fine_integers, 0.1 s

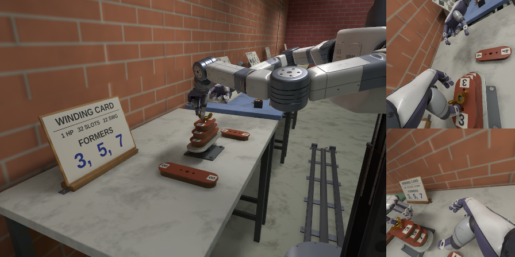R 565 -283 172, 28 77 -57, 94 -34 0, 83, tips 15 -2 124, 23 95 126, 6 96 125, -10 40 66, -21 40 59. L 637 -65 162, 5 1 -100, -22 98 0, 51, tips 15 -14 124, 24 -80 126, 6 -80 125, -10 -41 65, -21 -39 58. Base. Camera 616 943 449, 5 -94 -33, -100 -5 0
56471,-28323,17207,-19596,-13762,-10197,8253,1487,-194,12432,2347,9544,12554,648,9575,12496,-1005,4026,6602,-2116,3956,5920,63682,-6525,16150,-3359,30688,139,5063,1499,-1416,12418,2361,-7959,12563,643,-8000,12545,-989,-4112,6514,-2124,-3938,5836,0,0,0

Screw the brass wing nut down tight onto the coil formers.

56446,-28269,17228,-19593,-13767,-10197,8258,1486,-188,12398,2341,9606,12559,644,9591,12496,-1008,4022,6568,-2086,3958,5935,64827,-7653,16157,-3303,30162,223,5857,1499,-916,12419,2361,-8459,12563,643,-8500,12545,-989,-4008,6588,-2131,-3930,5986,-9,-24,-1
